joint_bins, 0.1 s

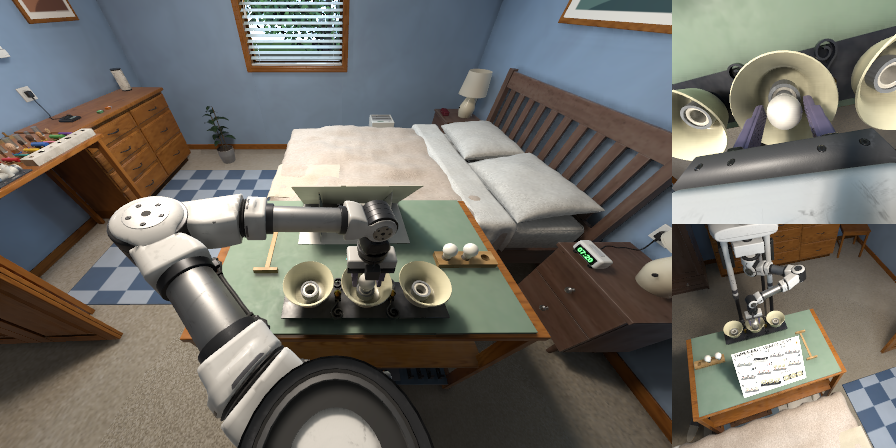R joints -54 101 93 136 84 80 -81, 566 -82 130, 0 0 -100, 0 -100 0, 53. Torso joints 665. Base. Head 0 45. Camera 251 0 659, 71 0 -71, 0 -100 0

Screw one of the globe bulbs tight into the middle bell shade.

128 128 128 128 128 128 120 122 128 128 128 128 128 128
